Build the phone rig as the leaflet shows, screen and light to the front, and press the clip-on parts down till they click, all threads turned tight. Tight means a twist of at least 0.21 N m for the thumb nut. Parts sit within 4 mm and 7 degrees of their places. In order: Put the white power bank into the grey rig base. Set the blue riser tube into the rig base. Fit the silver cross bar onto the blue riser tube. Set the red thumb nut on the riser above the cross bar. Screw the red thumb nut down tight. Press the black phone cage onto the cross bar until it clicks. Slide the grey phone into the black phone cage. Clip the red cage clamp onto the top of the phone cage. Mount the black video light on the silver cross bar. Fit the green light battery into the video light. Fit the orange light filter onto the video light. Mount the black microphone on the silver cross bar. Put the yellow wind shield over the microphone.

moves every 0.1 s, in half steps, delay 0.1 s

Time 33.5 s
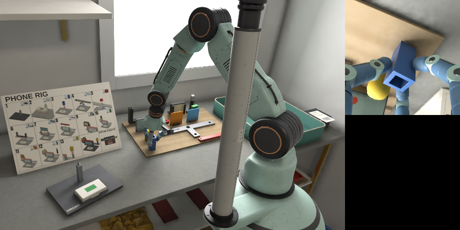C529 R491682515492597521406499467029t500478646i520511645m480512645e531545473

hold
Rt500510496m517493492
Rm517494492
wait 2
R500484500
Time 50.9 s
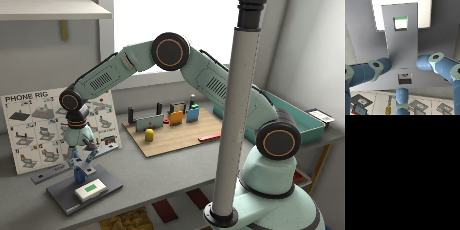C529 R431670455499600501402499482039t500476644i525513645m473515646e504558443

R500512500
R500510500
R500508500
R500506500
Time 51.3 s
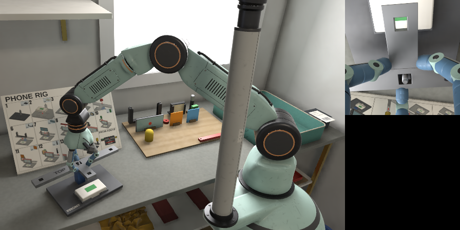C529 R431673455499600501402499482039t500476644i525513645m473515646e503560443

R500506500t499514494i468491484m535486480
hold
hold
hold
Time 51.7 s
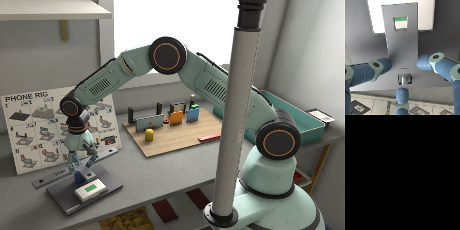C529 R431675455499600501402499482040t500476644i525513645m473515646e503561443

R500500500t500507497i484494493m519492492
Rt500500499i499500500m501500500
Rt500498500i502501500m498501500
Rt500496500i503502500m497502500
Rt500490501i507505500m494504500
Rt500487502i507506501m493505500
Ri506506501m496503501
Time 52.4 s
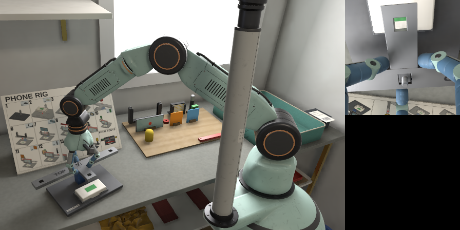C529 R431675455499600501402499482048t500471644i529515645m470517646e502561443

Ri503503501
Ri501501500m501500500
hold
hold
R505468505500500502500t500504500i496498500m504497500
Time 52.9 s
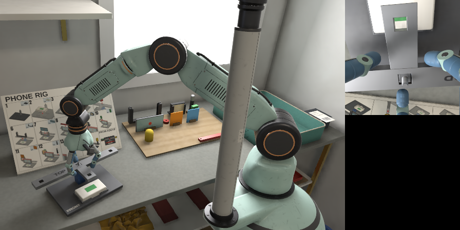C529 R431675455499600501402499482063t500461646i534520646m466520646e502561443

R511438515501504504500
R528434539503512513500
R545450562504518519500t500500501i499499500m501500500
R554472578505522522500t500507499i491494498m509495498
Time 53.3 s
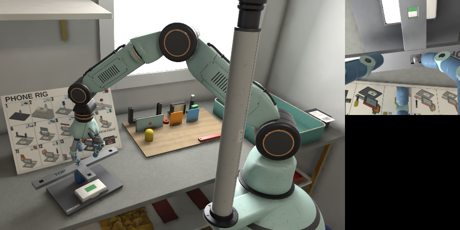C529 R437662463490599503401490490055t500464646i531518646m470517646e513548446

R555490583507524524500t500502500i498499500m501499500
R556500585507526522500t500509498i489494497m511494497
R558502585506526520500t500498501i503502501m497502501
R560504588504528517500t500498501m497502501
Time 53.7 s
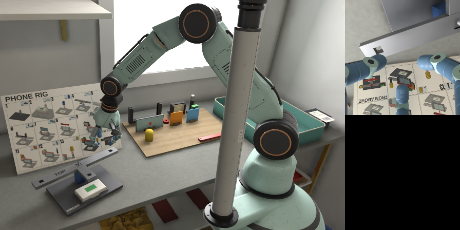C529 R449661482474596511404473508040t500471645i524514645m477514645e524539453

R558504587504528511500
R555506589501528506500
R555504589500528502500
R558504587498528500500
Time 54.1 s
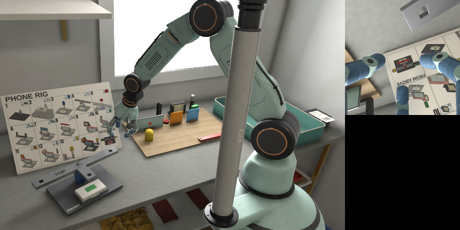C529 R462662501472594518410467528051t500467647i529517646m471517647e531537461

R558504587498528500500
R555506589500528502500
R555504589500526502500
R556504587500528502500
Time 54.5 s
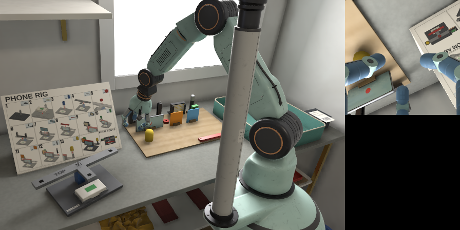C529 R475663521475594522418467547051t500467647i529517646m471517647e536539469

R556504587500528500500
R556504587498526500500
R557504589496528499500
R557502591495528497500
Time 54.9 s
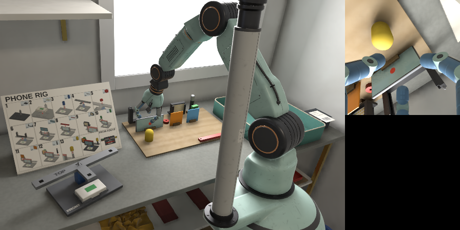C529 R488664540479595525430468564051t500467647i529517646m471517647e540542477

R555502589491528494500
R555504589487528493500
R553506588487526493500
R552506586487524493500
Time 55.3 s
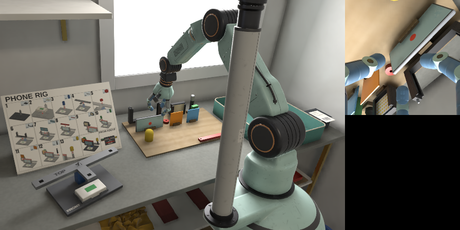C529 R499665557487597520442476578051t500467647i529517646m471517647e543547485

R548508577489522495500
R536514558491516496500
R522518536495510497500
R510512517
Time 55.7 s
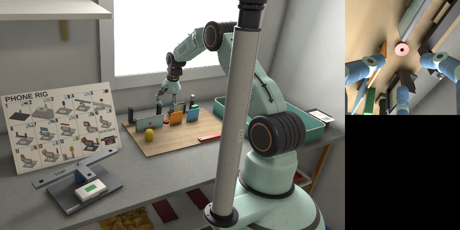C529 R509668572493599512453486587051t500467647i529517646m471517647e546560497

hold
hold
hold
Rt500488500
Rt500476501
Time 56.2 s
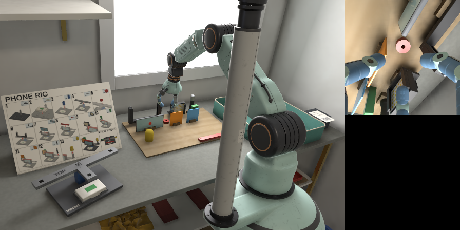C529 R509668573493599513454485587051t500466647i529517646m471517647e546560497

Rt500477500
Rt500476498
Rt500476496
Rt500476494
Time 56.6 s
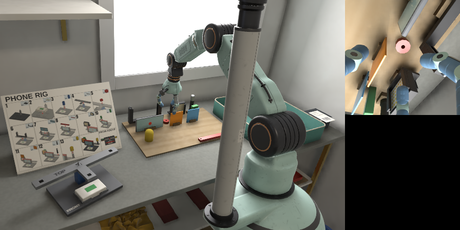C529 R509668573493599513454485587070t500438647i529517646m471517647e546560497

Rt500478493
Rt500483494
Rt500489496
Rt500492497
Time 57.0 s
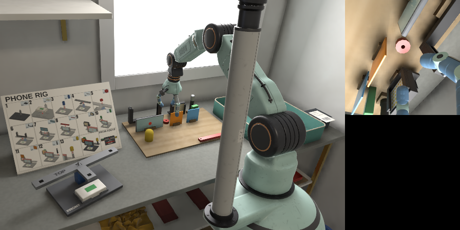C529 R509668573493599513454485587088t500412639i529517646m471517647e546560497

Rt500493498
Rt500494498
R500504500
R498526500t500496498
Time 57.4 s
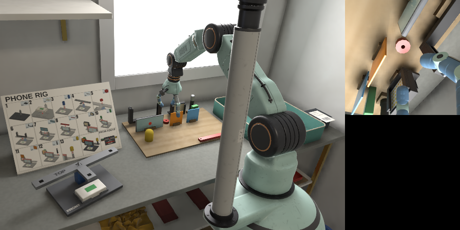C529 R509668573493599513454485587093t500404637i529517646m471517647e546560497

R498548500t500496498
R498558501t500496498
R500560502500500502500t500496498
R500560500t500496498
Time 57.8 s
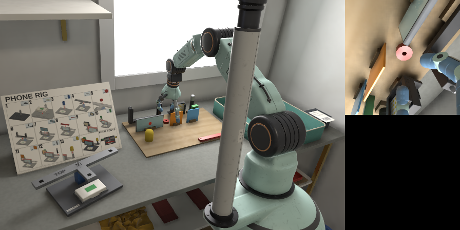C529 R509677573493599513454486587096t500399635i529517646m471517647e545565499

R500556500
R500548500t500496498
R500536500t500496498
R500520500t500496497
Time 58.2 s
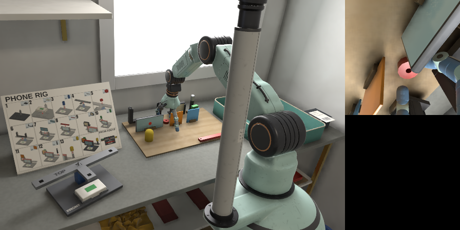C529 R509690572493599512454486587099t500394632i529517646m471517647e543574503

Rt500495496
Rt500495495
Rt500496497
Rt500497498i496497501m505497501
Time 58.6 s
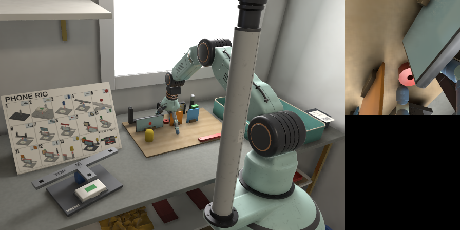C529 R509692573493599513454485587103t500389628i529517646m471517647e543574503

Ri496498501m504497501
Rt500496496i496497501m505497501
Rt500496496i494497500m506497500
Ri494497499m506496499
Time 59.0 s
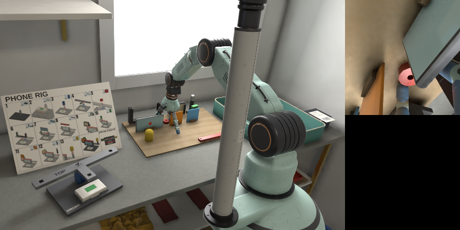C529 R509692573493599513454485587100t500385624i526515647m475514648e543574503

Ri494496499m506497499
Ri495497499
Ri494497499m506497499
Ri493498499m508497498
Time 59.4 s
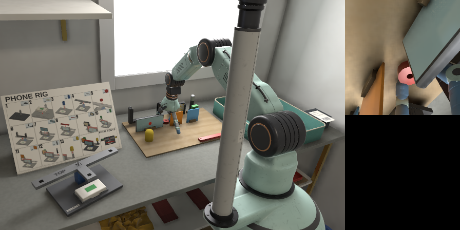C529 R509692573493599513454485587095t500382622i522511647m479511647e543574503

Ri492499499m509497497
Ri491499498m511498496
Ri489499497m511499496
Ri488500496m512500496
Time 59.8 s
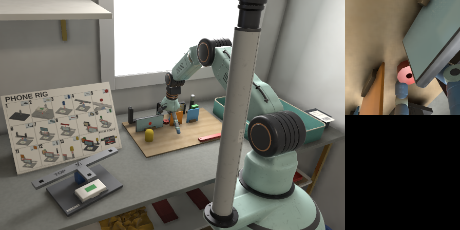C529 R509692573493599513454485587093t500382622i521511648m480510647e543574503

R500498500
R500486500
R500472500
R500466500
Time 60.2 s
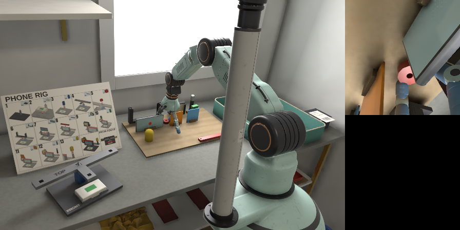C529 R509690572493599513454485587093t500382622i521512648m480511647e543573503

R500468500
R500480500
hold
hold
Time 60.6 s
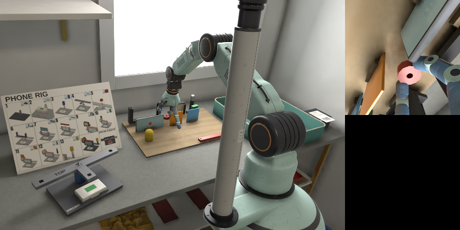C529 R509684572493599513454485587093t500382622i521512648m480511647e544569501

R500468500
R499434498500498500500
R488414481499490498500
R473412457499478496500
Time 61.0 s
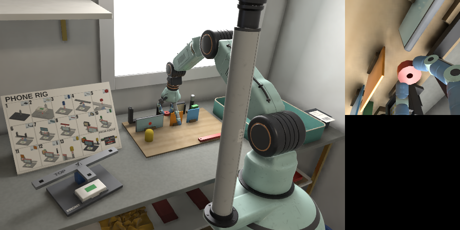C529 R509677573492599513453485587093t500382622i521512648m480511647e545565499

R454430432499464494500
R440458412497452493500
R434482404496444493500
R433494400496440493500
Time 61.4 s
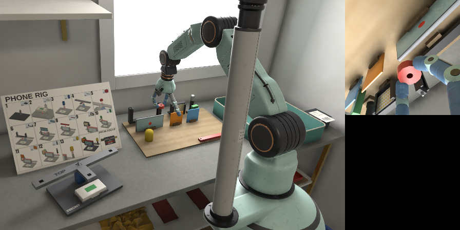C529 R498662556494599510428488569093t500382622i521512648m480511647e541551487

R431500398495440495500
R433500402495440497500
R431500400495438497500
R433500400497438497500
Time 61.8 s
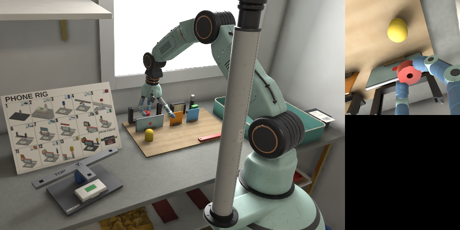C529 R482662534494600504404494529093t500382622i521512648m480511647e533547478

R433500402497438497500
R431500400494438499500
R431500400494438501500
R433500400496440501500
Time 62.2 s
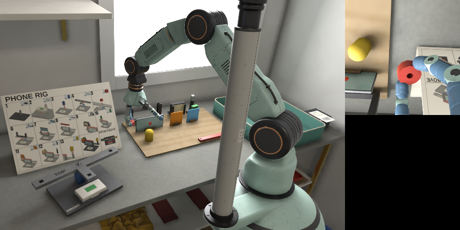C529 R467662512496600499402496482093t500382622i521512648m480511647e526547469

R431500400496440501500
R431500400494438501500
R433500402493438503500
R433500400495438505500
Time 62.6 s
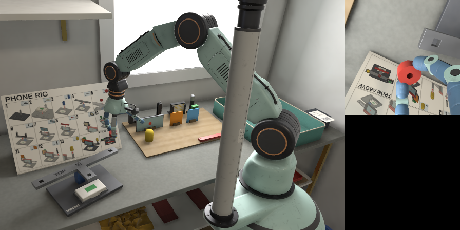C529 R451662490497600494421494439093t500382622i521512648m480511647e517550460

R433500400495442505500
R433502400495444505500
R438506412495450505500
R448510424495458505500
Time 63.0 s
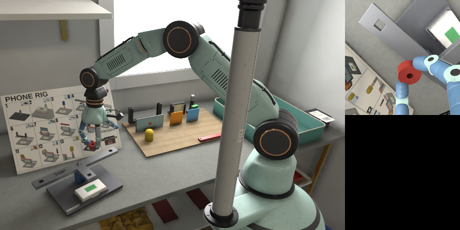C529 R436662468497599490455490411093t500382622i521512648m480511647e509555452

R465520449495472503500
R482526473498486501500
R494518492
R499506498500498502500
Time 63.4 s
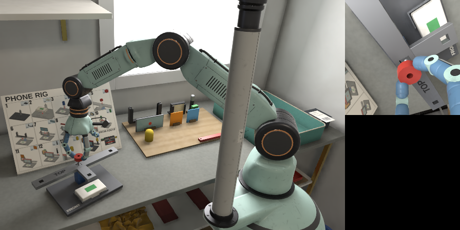C529 R430667458498599487472488405093t500382622i521512648m480511647e504560449

R500500500500500502500
hold
hold
R501502502498500500500
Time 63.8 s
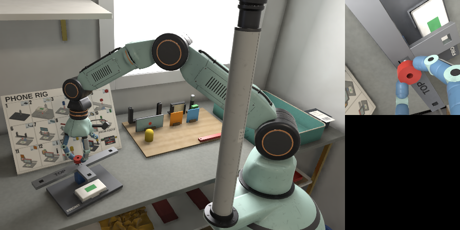C529 R429667458497599487472487405093t500382622i521512648m480511647e505560449

R501506502497500497500
R500508500
R500508500498500500500
R500508500
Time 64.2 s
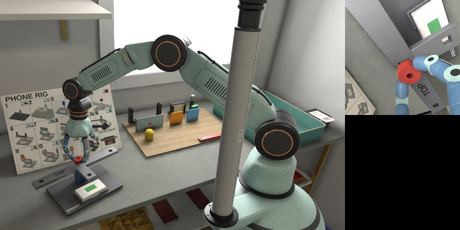C529 R430668459499599486472486405093t500382622i521512648m480511647e504561450

R500508500
R500508500
R500506500
R500504500
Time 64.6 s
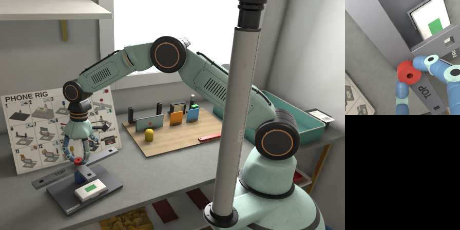C529 R430670459499599485472485405093t500382622i521512648m480511647e504562450

hold
hold
Rt500499499i505503500m496502499
Ri504502499
Ri504502499
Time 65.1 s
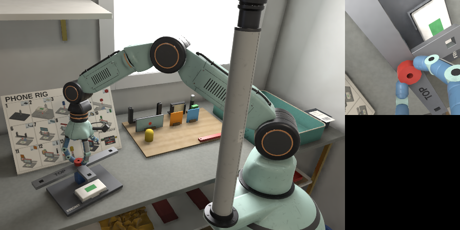C529 R430670459499599485472485405097t500382621i523513648m478512646e503562450

Ri505503500m495503500
Ri505503500m494504500
Rm494504500
hold
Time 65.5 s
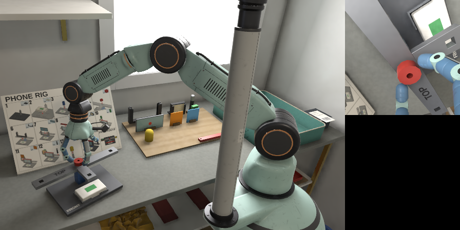C529 R430670459499599485472485405105t500381621i528516647m473515646e503562450

hold
hold
R499498494508500500500t500521517i497499499m503499500
R499494487518500500500t500548526
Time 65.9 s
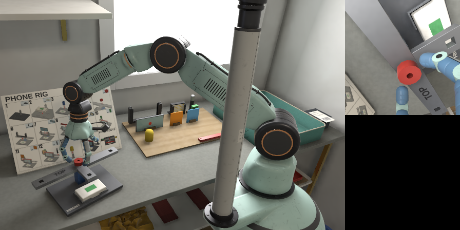C529 R430670458499599487472488405105t500385624i529516647m471516646e503562449

R497492485521500499500
R497494487519500498500t500534510
R497496493512500501500t500522502
Rt500519500
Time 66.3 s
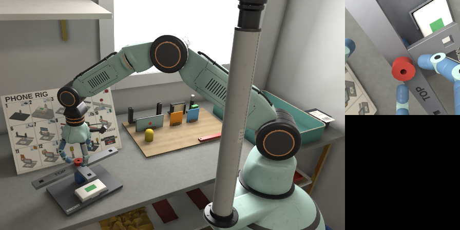C529 R429669456499600500472500404069t500434647i527516646m474515646e503560444

Rt500518500
Rt500515500
Rt500512500
Rt500512500
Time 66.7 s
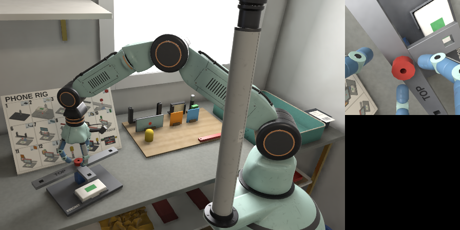C529 R429669456499600500472500404055t500454647i527515646m474515646e503559444

Rt500512500
Rt500512500
Rt500502499i496497499m504497499
Rt500505498i489494497m510494497
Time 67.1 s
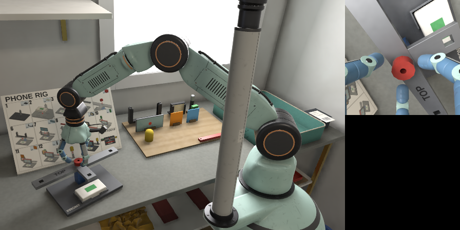C529 R429669456499600500472500404046t500467647i526515646m474515646e503559444

R500500500500494500500t500503499i497498499m503498499
R500502500500460500500t500510498i493496497m507496497
R500504500500422498500t500499500i504502501m496502501
R500504500500404498500t500500501i506503502m494503502
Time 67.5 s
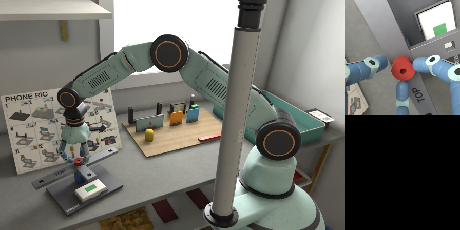C529 R429669456499600500502500400032t500472645i519511644m481511644e503560444

R500504498500402500500
R500504498500402500500
R500504500500402500500
R500504500500402500500m500501500
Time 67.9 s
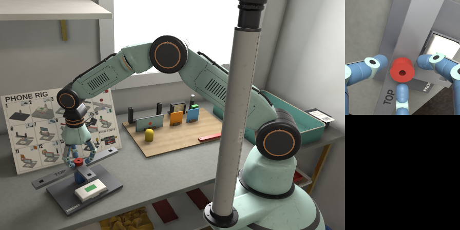C529 R429670456499600500570501428043t500470646i526515646m474514646e503560444

R500504500500408500500
R500504500500444500500
R500502500500480500500
hold
